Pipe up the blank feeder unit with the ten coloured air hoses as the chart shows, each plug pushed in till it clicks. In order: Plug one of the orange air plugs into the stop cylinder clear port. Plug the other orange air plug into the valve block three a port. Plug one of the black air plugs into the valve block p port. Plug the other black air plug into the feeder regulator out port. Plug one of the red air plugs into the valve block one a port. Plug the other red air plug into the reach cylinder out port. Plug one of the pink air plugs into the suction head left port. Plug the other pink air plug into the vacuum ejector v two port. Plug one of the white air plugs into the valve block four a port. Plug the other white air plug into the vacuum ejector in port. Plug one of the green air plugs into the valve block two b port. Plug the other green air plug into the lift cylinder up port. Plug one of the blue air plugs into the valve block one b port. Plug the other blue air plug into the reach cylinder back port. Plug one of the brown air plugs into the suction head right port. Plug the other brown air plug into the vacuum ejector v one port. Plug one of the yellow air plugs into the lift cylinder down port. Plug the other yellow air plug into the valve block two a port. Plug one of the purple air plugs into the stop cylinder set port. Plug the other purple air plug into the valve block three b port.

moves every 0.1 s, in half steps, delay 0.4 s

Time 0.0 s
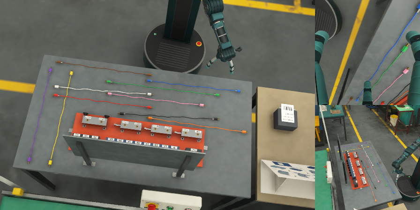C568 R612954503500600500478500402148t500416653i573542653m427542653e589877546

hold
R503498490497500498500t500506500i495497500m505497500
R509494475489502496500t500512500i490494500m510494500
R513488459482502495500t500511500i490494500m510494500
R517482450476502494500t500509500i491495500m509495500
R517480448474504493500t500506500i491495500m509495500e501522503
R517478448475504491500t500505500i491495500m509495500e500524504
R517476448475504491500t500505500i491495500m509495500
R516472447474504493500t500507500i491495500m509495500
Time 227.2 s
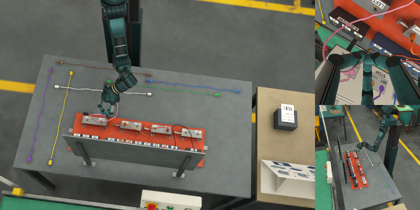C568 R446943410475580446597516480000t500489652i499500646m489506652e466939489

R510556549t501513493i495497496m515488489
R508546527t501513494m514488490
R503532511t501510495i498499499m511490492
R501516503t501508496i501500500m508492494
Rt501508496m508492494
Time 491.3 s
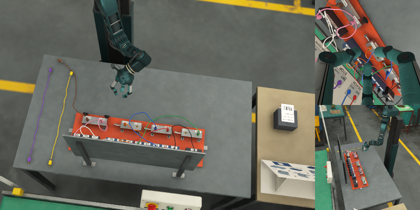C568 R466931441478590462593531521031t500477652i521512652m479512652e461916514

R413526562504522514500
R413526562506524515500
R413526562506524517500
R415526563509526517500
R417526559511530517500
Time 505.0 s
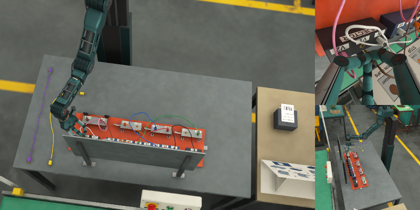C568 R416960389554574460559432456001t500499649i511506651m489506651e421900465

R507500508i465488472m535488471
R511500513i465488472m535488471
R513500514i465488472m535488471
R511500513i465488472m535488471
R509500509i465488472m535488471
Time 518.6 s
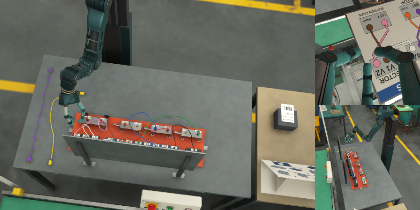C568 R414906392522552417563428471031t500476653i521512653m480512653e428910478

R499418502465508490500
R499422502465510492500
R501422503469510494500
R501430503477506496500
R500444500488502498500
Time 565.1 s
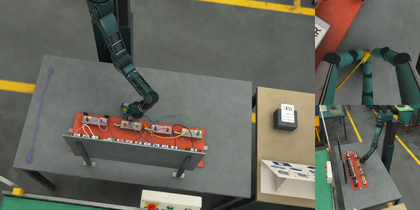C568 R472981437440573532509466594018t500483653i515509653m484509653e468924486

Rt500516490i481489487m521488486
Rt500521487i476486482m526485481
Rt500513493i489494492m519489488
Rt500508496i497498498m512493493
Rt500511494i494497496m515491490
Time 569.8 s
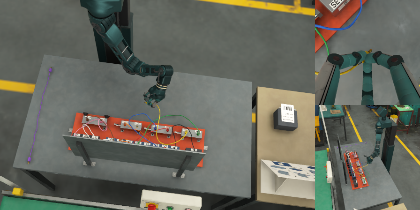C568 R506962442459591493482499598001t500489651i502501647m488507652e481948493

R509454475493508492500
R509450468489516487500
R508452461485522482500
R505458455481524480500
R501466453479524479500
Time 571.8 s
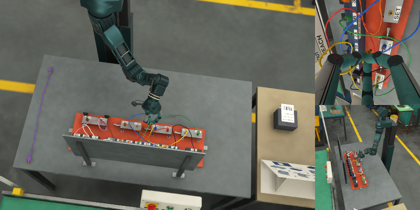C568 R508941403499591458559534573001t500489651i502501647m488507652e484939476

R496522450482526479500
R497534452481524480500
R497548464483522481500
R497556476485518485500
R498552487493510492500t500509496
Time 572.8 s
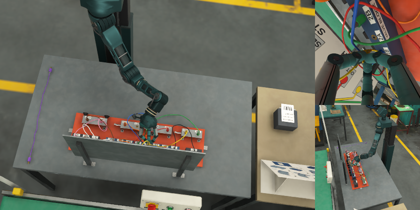C568 R506955381505574433590526534001t500489651i502501647m488507652e480940474

hold
R498506499499506506500
R497512498499512513500
R497514496501514514500
R497512496502512513500
R498506499500506509500
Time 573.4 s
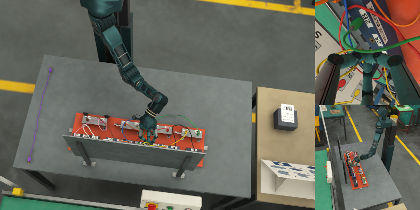C568 R506957381502574433590527533001t500489651i502501647m488507652e480940474

hold
R499500502500500500500
hold
hold
hold
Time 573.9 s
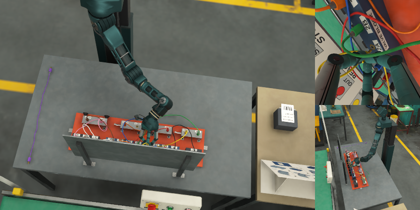C568 R505959381490573433590536526001t500489651i502501647m488507652e483937472

R498502499495500502500
R498504499490500501500
R500506500490500501500
R500504500492502502500
R500506500
R500508500
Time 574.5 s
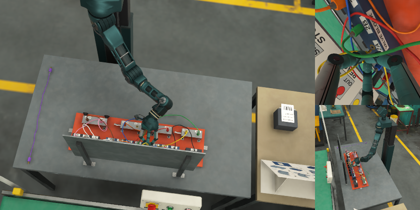C568 R505960381490572431590536525001t500489651i502501647m488507652e483938473

R500508500
R500508500
R500506500
R500506500
hold
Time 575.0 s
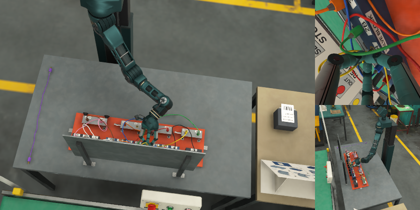C568 R505961380488569428590539522001t500489651i502501647m488507652e483938474

hold
Rt500512494i493496496m516491490
Rt500515492i490494493m519489487
Rt500517491i487493491m522487485
Rt500519489i485492488m525486482
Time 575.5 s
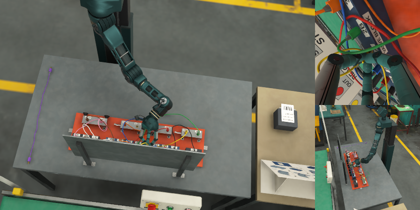C568 R505962381488568428590539522001t500489651i502501647m488507652e483938474

Rt500523486i482490484m529483477
R498506499
R498510499
R498512499
R498514499
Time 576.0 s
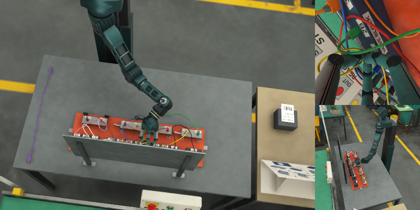C568 R505962381489568428590538522000t500490651i501500646m488507652e483938474

hold
hold
R498506499
R498502499
hold
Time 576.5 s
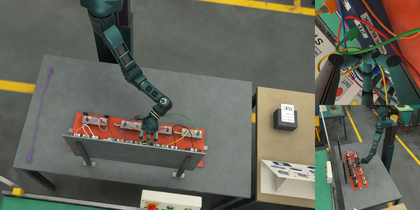C568 R505963380489568428590538522000t500490651i501500646m488507652e483938474

hold
Rt500522486i483490485
Rt500515491i490494492m521488485
Rt500501497i505503501m506496495
Rt500491501i516509506m495503500
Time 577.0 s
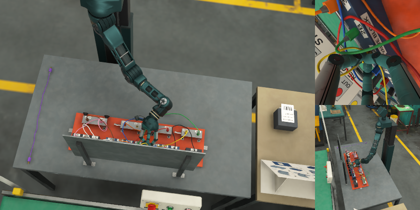C568 R505963380489568428590538522000t500490651i501500646m489507652e483938474

Rt500489502i517510506m493504501
Rt500489503m492504502
Rt500492502m496503501
Ri508505503
R500502500i509505504
R500500500t500500499i510506504m501500500
R500498500503500499500t500501499i510506504
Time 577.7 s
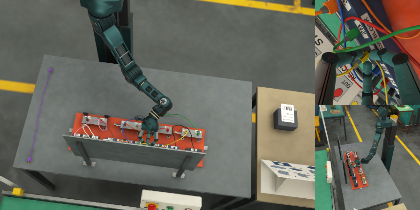C568 R505963380488568428590538522021t500478653i512507650m482510652e483938474

R500498496513498498500t500502500i511506504
R498498492524498495500t500502500i510506504
R498498487532498495500t500502500i510506503
R498500487537498495500t500502500i509505503
R498498487538500494500
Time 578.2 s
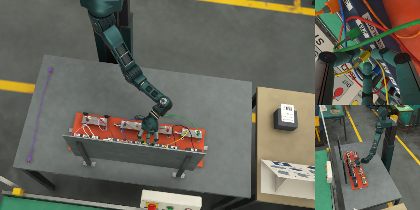C568 R505963381488569429590538522025t500476653i515509651m482511652e483938474

R498498487536500493500
R497498489529498493500
R498498492523498497500i504502501
R498498495513500498500i502501501
R499498497505500498500i500500501
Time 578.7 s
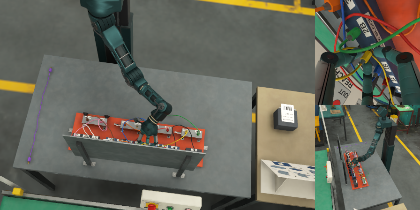C568 R504962378493587450591526533027t500479653i520512653m482510652e485929464

Ri496498499
Rt500503500i494497498m502499500
Rt500506500i491495498m504498500
Rm504498500
Rt500506500i494497499m504498500
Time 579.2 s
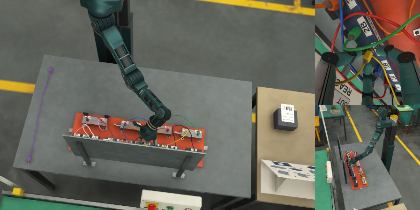C568 R504962377496594467591517538029t500479653i524514655m482510652e485921457

Rt500506500i495497500m504498500
Rt500503500i495497500m504497500
Rt500500499i498499500m500500499
Rt500512494i487493492m513492492
Rt500522488i476486483m525486483
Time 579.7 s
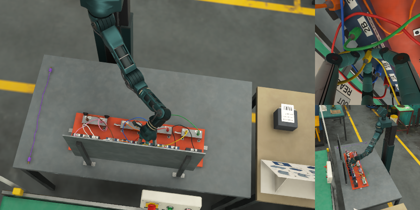C568 R504962377496594466591517538014t500486653i514508653m486508653e485921457

Rt500525486i473484479m528484480
Rt500520489i478487485m523487485
R501502498
R502506497503500499500
R500510496t500521489i476486484m524486484
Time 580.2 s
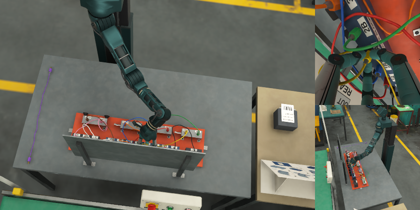C568 R504962377496594466591517537009t500489652i511507652m488507652e485921457

R500514496t500523487i474485481m527484481
R500518496t500525485i471483478m530483478
R500522496t500526483i470483476m531482476
R501526494
R501528494
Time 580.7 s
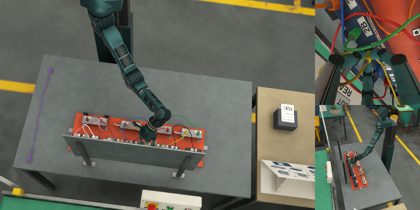C568 R504962377497594467591516538009t500489653i511507652m488507652e485920456

R501528494
R501524494
R501516494
R500510496
R500504496
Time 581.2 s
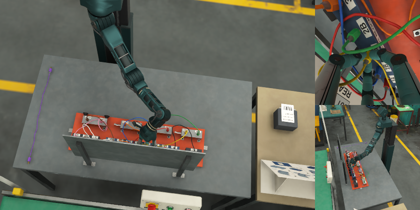C568 R504963377497594467591516537008t500489652i511506652m489507652e485919456

R501500498
R501500498
R501498498
hold
hold
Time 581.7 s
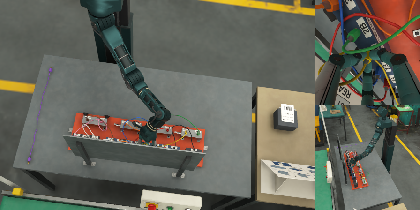C568 R504963377497595468591516538008t500489652i511506652m489507652e485920456

R501504498
R501508498t500525484i471483477m530483477
Rt500518489i478487484m523487484
Rt500503496i494496495m507496495
Rt500492500i506503500m495503500
Rt500490501i507504501m493504501
Rt500490501i507504501m492504501
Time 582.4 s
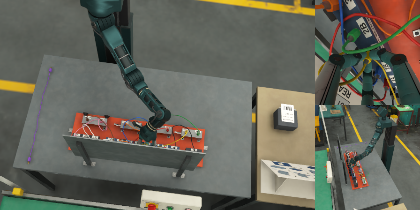C568 R504963377497595468591516538008t500489652i511506652m489507652e485920456

R498504499t500496500i505503501m494504501
hold
Rt500501500i504502502m497502501
Rt500501500
Ri505503503m499501501
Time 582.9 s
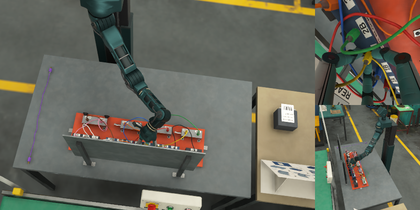C568 R504964377497595468591516538022t500479653i516509651m483510652e485920456

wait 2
Ri506503503m501500500
hold
Ri507504503
R500504500m501500500
R500500500499500502500i507504504
R501494503497500501500t500502500i502501502m503498500
Rt500504500i497498501m505497500
Rt500504500i494497499
Rt500504500i494496499m505497500
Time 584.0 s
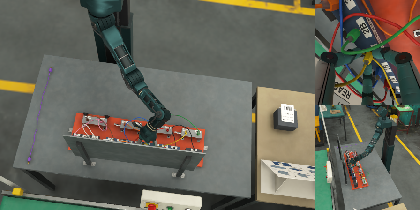C568 R504964377497594467591516538025t500479652i517510651m481511653e485920456

Rt500504500i494497499m505497499
Rt500504501i495497500m505497500
Rt500504500i500500499m500500499
Rt500505498i493496496m507496496
Rt500515492i480488488m520488488
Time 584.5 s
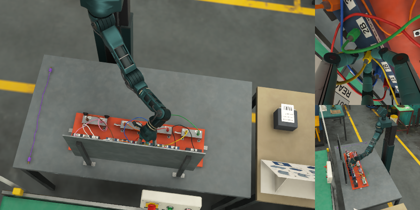C568 R504963377496594466591517538016t500483652i514508653m486508653e485921457

Rt500523486i470482478m530483478
Rt500525485i467481475m532481475
R499494497t500524485
R499490497503500499500
R499488497
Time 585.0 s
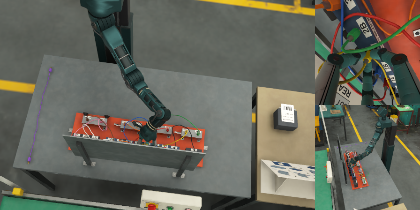C568 R504963377496594466591517538009t500487652i512507652m489506652e485921457

R499486497
hold
hold
R499494497
R499500497
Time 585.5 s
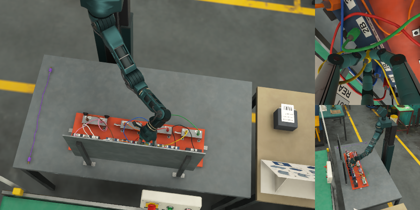C568 R504963377497595468591516538008t500488652i511506653m489506653e485920456

R499506497
R499510497
R498514495
R498520495
R498524495
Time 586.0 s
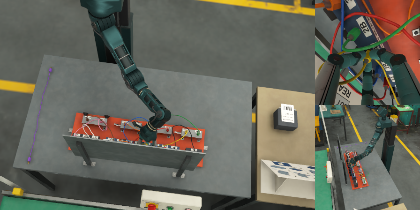C568 R504963377497595468591516538008t500488652i511506653m489506653e485920456

R499528493502500501500
R499526493506500501500
R498524492
R498526495499500502500
R499526497492500502500
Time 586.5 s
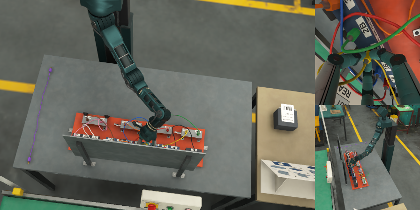C568 R504963377497594467591516538008t500488652i511506652m489506652e485919456

hold
R498522492504500500500
R498516492
R498508495
R497504496
